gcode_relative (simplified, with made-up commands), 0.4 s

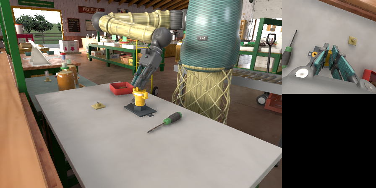R 722 -153 125, 50 -23 -83, -42 -91 0, 12. Camera 1374 209 331, -84 -45 -32, -48 88 2

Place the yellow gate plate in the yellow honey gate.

G91 G1 X0.5 Y-0.1 Z0.0 A0.0 B0.0 C0.0 S26.0
